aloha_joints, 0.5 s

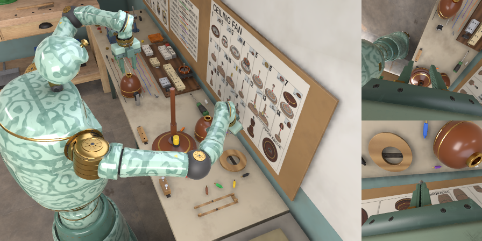R joints 85 35 -82 73 89 -70 56, 679 -213 131, 46 16 -88, -10 99 13, 2. L joints 124 43 -90 114 157 -123 24, 405 178 341, -1 2 -100, 100 -3 -1, 42. Torso joints 313. Base. Camera -36 -867 1103, 40 59 -70, 82 -57 -1
[2.156, 0.757, -1.574, 1.996, 2.740, -2.151, 0.419, 0.38, 1.477, 0.618, -1.426, 1.280, 1.549, -1.227, 0.975, 0.02, 0.313, 0.000, 0.000, 0.000]

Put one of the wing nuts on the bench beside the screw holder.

[2.152, 0.757, -1.574, 1.990, 2.738, -2.152, 0.414, 0.38, 1.475, 0.612, -1.423, 1.265, 1.554, -1.222, 0.964, 0.00, 0.314, -0.056, 0.010, -0.196]
